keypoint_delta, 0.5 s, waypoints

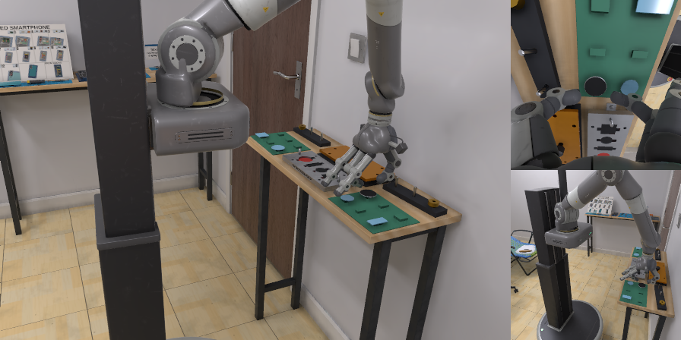R 329 535 1140, 0 100 1, -91 0 -42, 47, tips 0 -36 158, 30 125 157, 0 34 160, -30 124 157. Base. Camera 1427, 1 40 91, 100 -3 0

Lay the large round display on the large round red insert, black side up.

R500528502503501501494500498t500500500i500500500m500500500r500500500
